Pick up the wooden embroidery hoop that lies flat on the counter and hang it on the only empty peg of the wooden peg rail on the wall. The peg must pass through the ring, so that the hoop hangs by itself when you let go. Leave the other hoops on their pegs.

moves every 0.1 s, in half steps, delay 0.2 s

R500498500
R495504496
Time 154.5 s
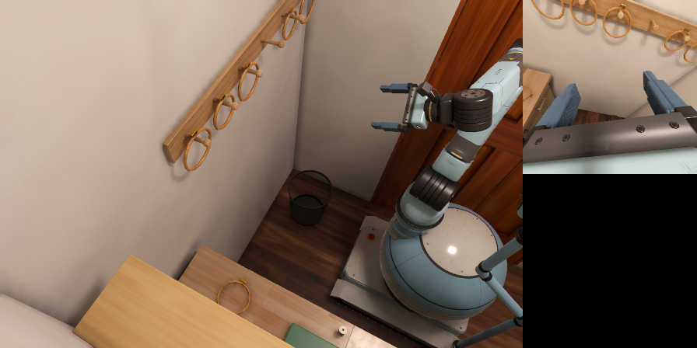C558 R573709432422544544526459587094e693717482

R485514488
R466532477498498499500
R449552465496496499500
R435568455494494498500
R432576452491494497500e459478472
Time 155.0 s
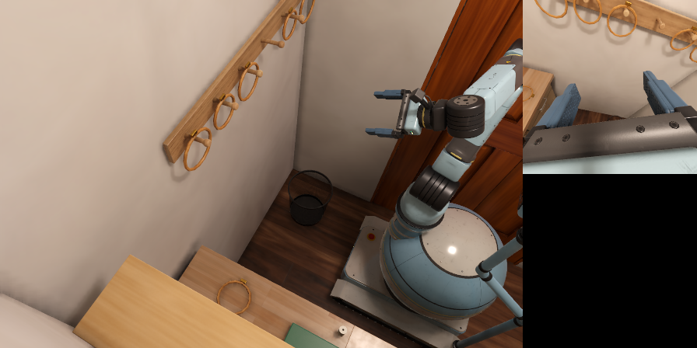C558 R567715427422545543525460588094e690714478

R432580454491492497500e455478473
R432582454491490497500
R434582453491492497500
R436584453489492496500
R437586456489492494500
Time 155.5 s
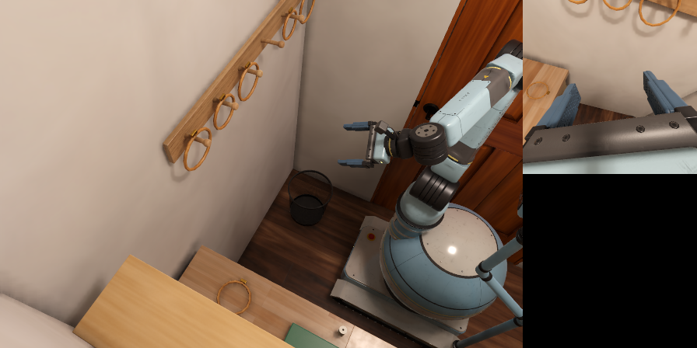C558 R549737415421550534518466592094e679708469

R437584456489492494500
R435584455491492495500
R439584457491492497500
R439586457491492497500
R439588457491492495500
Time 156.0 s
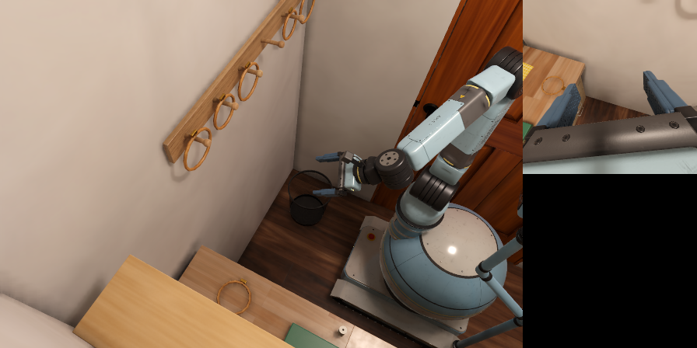C558 R532760403421557524510474596094e666702454

R439588457491492495500
R441588457489494494460
R442588460489494494460
R442588460491494495460
R443588458491494495460
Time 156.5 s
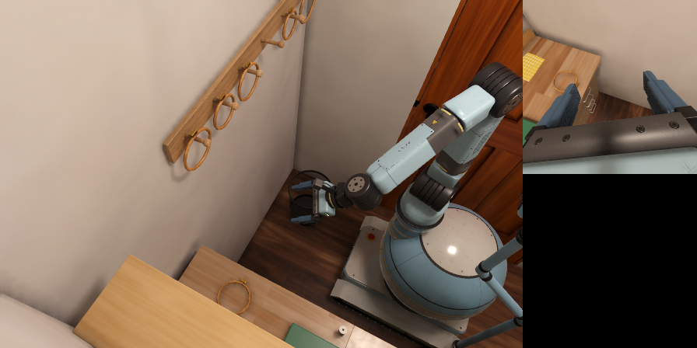C558 R516784392423562514504482598088e648700435

R443590458491494495463
R444590461492494493500e425520420
R446590461492494493500
R447590459491494495500
R445592463492494493500
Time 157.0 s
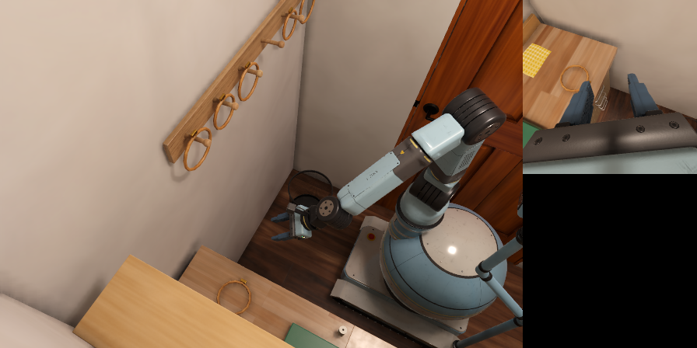C558 R501808382426568506498489599043e628705414

R446592461492494493500
R448592462492496493500
R450592463492496493500e431556415
R450590467492496493500e439564404
R455588467494496494500e456576380
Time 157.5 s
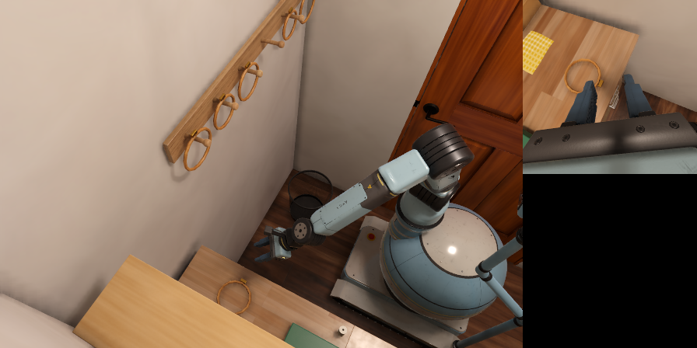C558 R486834372431572498493497600042e608717393

R458578470
R465566474
R473554482
R479540486
R488524491
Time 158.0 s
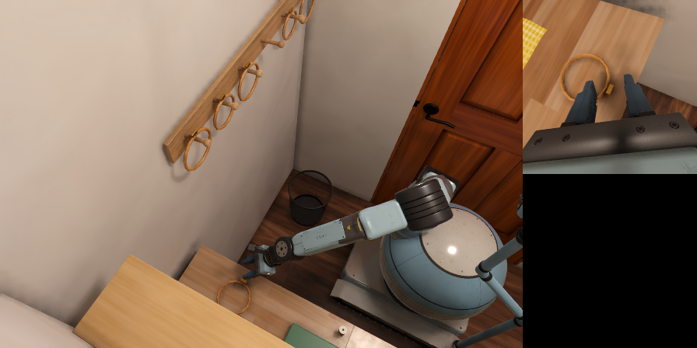C558 R476854365433574495491499600042e599736366

R495510496498500499500
hold
hold
hold
R500496500
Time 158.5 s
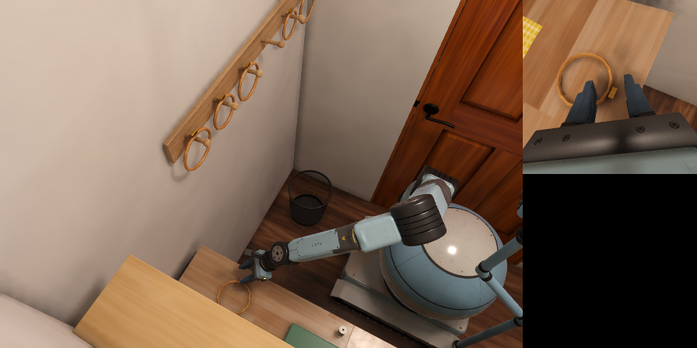C558 R475858364434575494491500600042e597740363

R498498499
R487504500
R475512497
R461522496
R455530494502500501500
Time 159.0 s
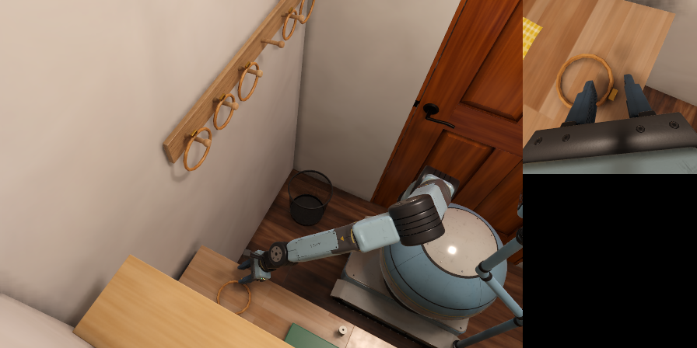C558 R472859364434575494491500600042e594742363

R459536496
R472538496
R485536499
R494530498
R499522497
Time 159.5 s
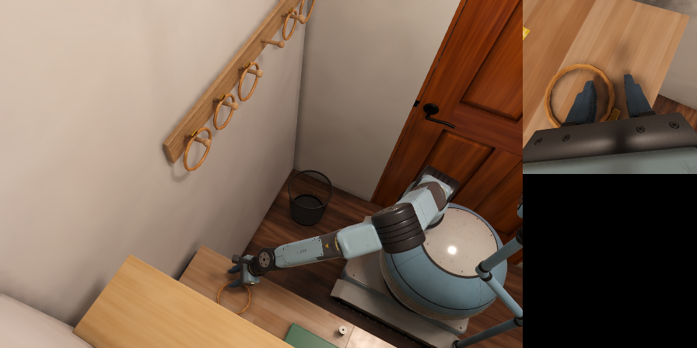C558 R463869363434575495491499600042e586752359

R500514500
hold
hold
hold
R500498500499500502460
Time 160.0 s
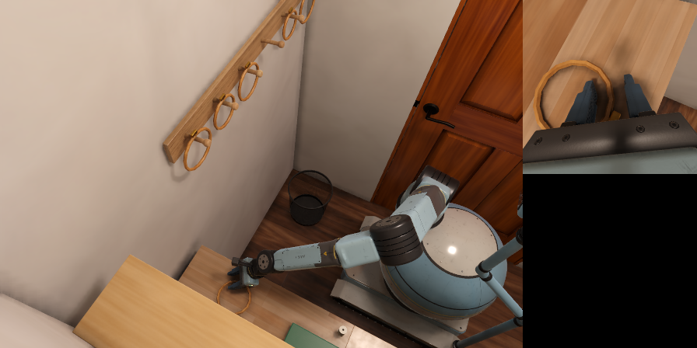C558 R463873363433574494491499600042e586756355

R500498500499500502460
R501498498500500500460
R501496498500500500463
hold
hold
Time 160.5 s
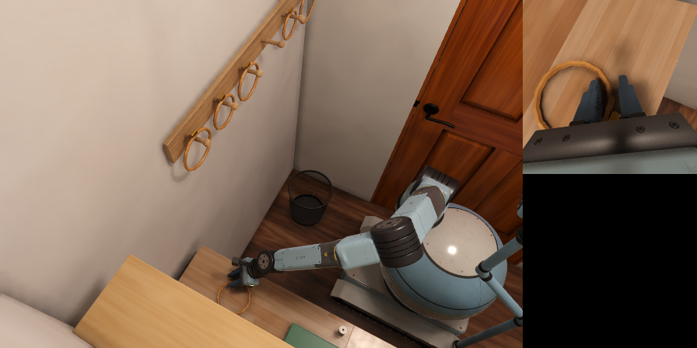C558 R463873363433574494491500600019e586757355

hold
hold
hold
hold
hold
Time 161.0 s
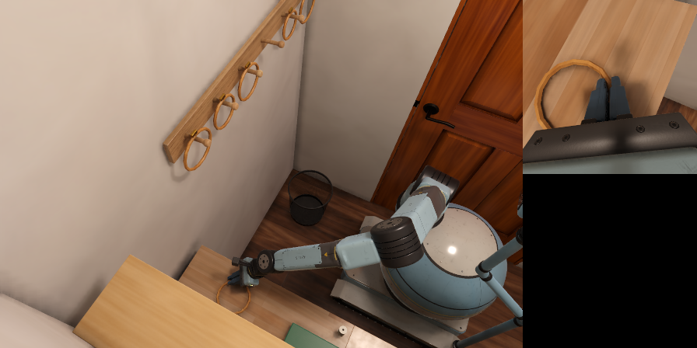C558 R463873363433574494491500600008e586757354

hold
hold
R503496499
hold
hold
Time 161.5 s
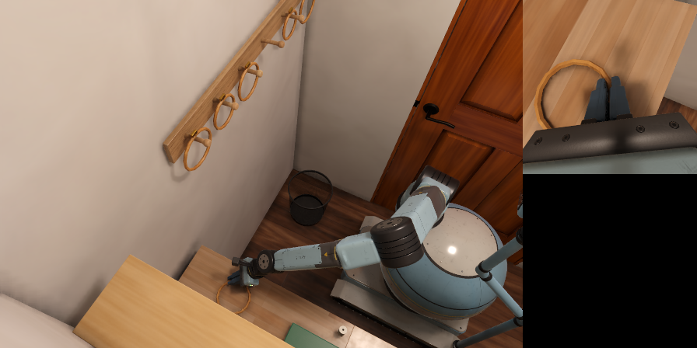C558 R463873363433574494491500600008e586757354

R500496500
hold
R500494500
R506482500
R512462502
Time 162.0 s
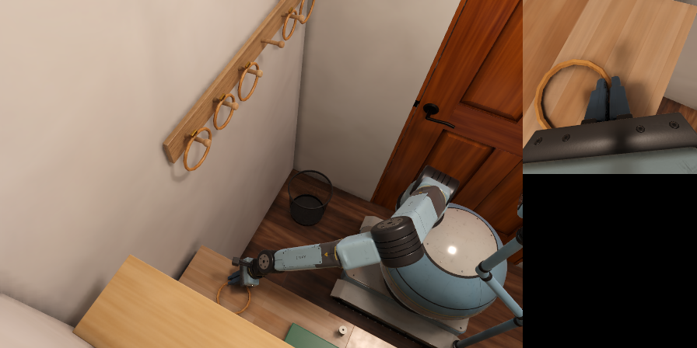C558 R463873362433574494491500600008e586757355

R523432506498504499500
R532414516494510498500
R540408525490522498500
R538414531487530500500
R538416535485534499500
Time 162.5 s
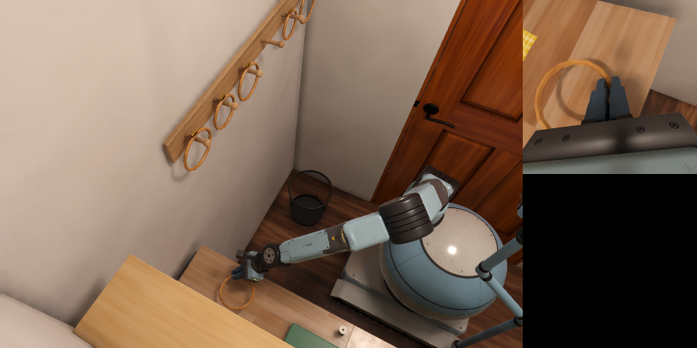C558 R469856366433574497499503600008e591737372

R541422538485534499500
R542424543485534501500
R544428543485536501500
R541430551485536501500
R541432551485536501500e555462537
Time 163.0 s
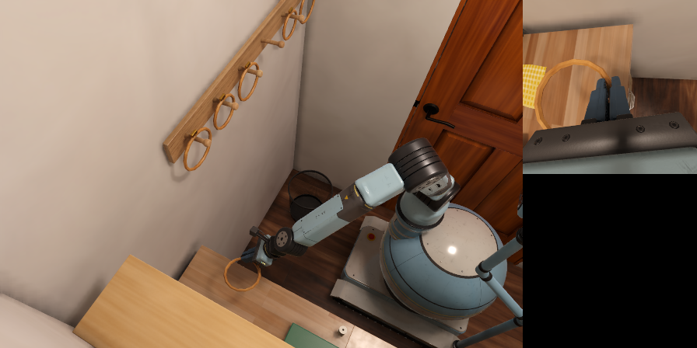C558 R480836376433574508530517594008e600719396

R540432553484536503500e558466534
R542434554486536503500e557468537
R541434557485536505500
R542436555487536508500
R538436559488536510500
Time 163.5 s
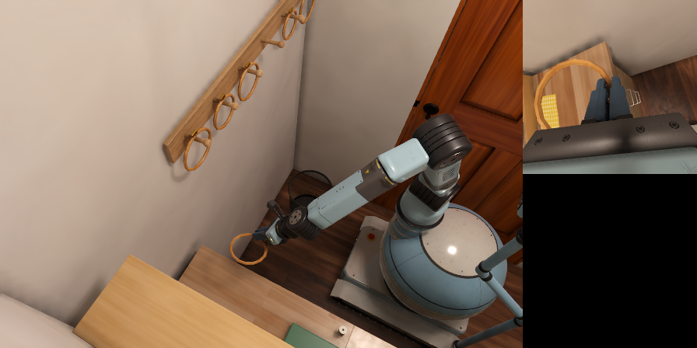C558 R492817392436574520559532574008e615710406

R538438560490536511500
R538440560489534513500
R536442560489534517500
R535442562491534518500
R535442562493532519500
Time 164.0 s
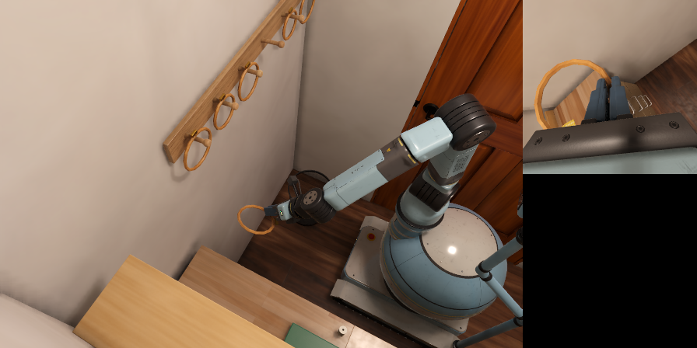C558 R500803406435569531573545551008e629704417

R534444564493532521500
R533444563493532521500
R532446565493532521500
R532444565492532523500
R531446567492532523500
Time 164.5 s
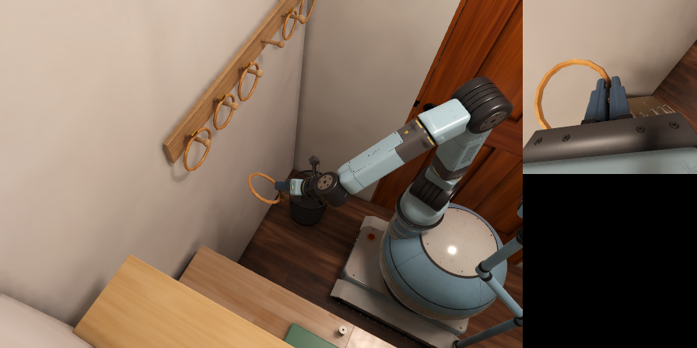C558 R509789423434560546574562525008e640701428

R531448567492532523500
R531448568494530523500
R529448568494530523500
R528450570494530523500
R526450569495530526500
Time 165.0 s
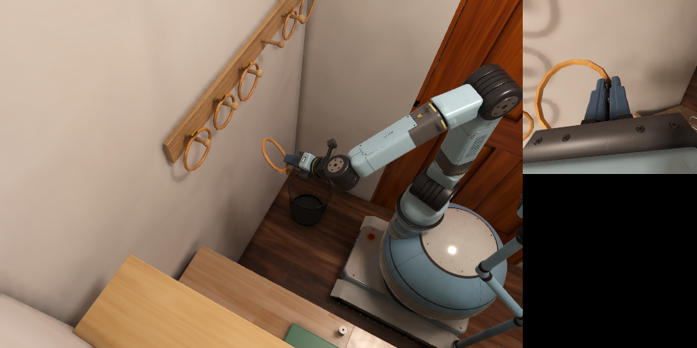C558 R518775443438550561562579498008e650700438

R525450571495528526500e523502530
R523450572495528526500
R520452573495528526500
R520454573496528528500
R518454574496528528500
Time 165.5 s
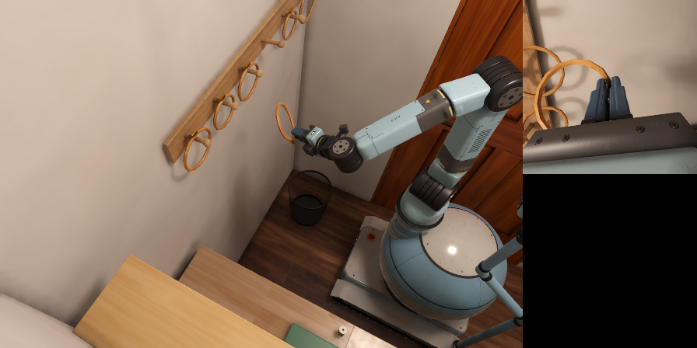C558 R523764460444541573541589482008e656701445

R516454574498528529500
R511456576498526529500
R506458577498526529500
R504460578496526528500
R497462578496524528500
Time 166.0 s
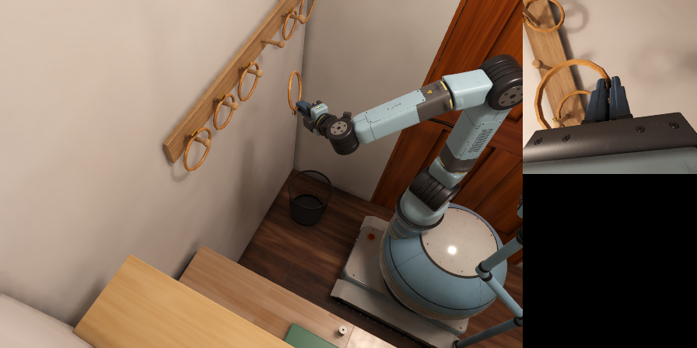C558 R526752480454530584511595472008e658701445

R490466579497522526500
R482470579498518523500
R479474569499512515500
R478480554
R481488534499502502500
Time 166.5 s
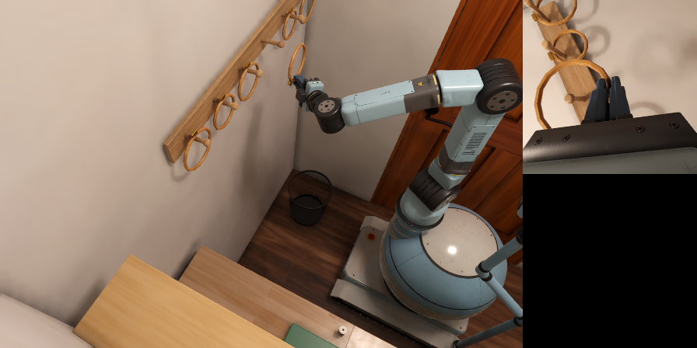C558 R523745500465524590486594470008e651701441

R489494519
R495496507
hold
hold
hold
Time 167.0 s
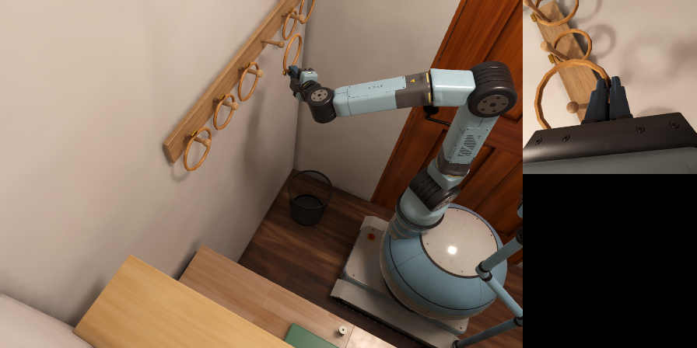C558 R520743505465524591485594469008e647701439

R495498502
R485502507
R468504512499498502500
R457504519
R449504524
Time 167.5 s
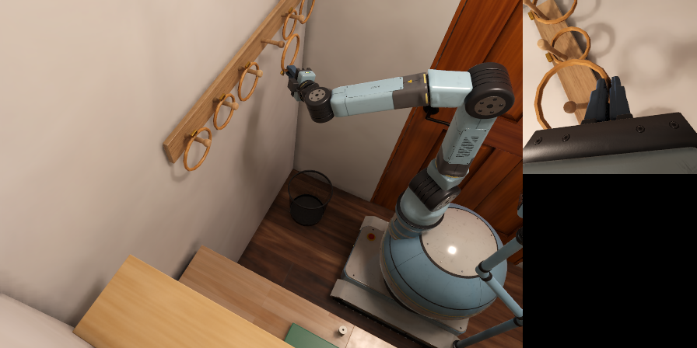C558 R515744507464524590484594469008e643701437

R450504527
R454506522e441510470
R463510519
R475518510
R490520509
